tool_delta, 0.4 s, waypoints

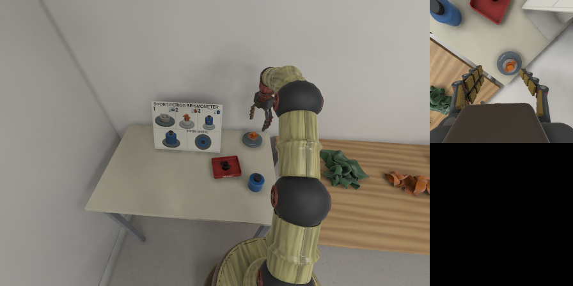R 244 718 759, 0 100 1, -62 -1 79, 92. Base. Camera 943, 0 76 64, 100 0 0

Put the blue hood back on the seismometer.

R604388497501501472509
